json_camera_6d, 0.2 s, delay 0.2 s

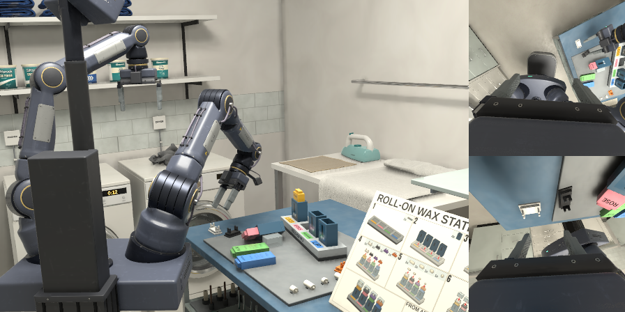R -45 169 1798, -44 85 -28, 54 0 -84, 68. L -302 -160 1692, 4 98 20, 100 -3 -7, 110. Base. Camera 622, -4 -98 -20
{"right": {"position": [-0.045, 0.169, 1.798], "rotation": [0.718, 0.525, 0.456, 0.535, 0.002, -0.845], "gripper": 0.068}, "left": {"position": [-0.302, -0.160, 1.692], "rotation": [0.063, -0.198, 0.978, 0.997, -0.028, -0.070], "gripper": 0.110}, "base": [0.000, 0.000, 0.000]}

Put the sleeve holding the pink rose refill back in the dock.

{"right": {"position": [-0.022, 0.152, 1.777], "rotation": [0.827, 0.265, 0.496, 0.538, -0.114, -0.835], "gripper": 0.068}, "left": {"position": [-0.302, -0.160, 1.692], "rotation": [0.063, -0.199, 0.978, 0.997, -0.029, -0.070], "gripper": 0.110}, "base": [0.000, 0.000, 0.000]}
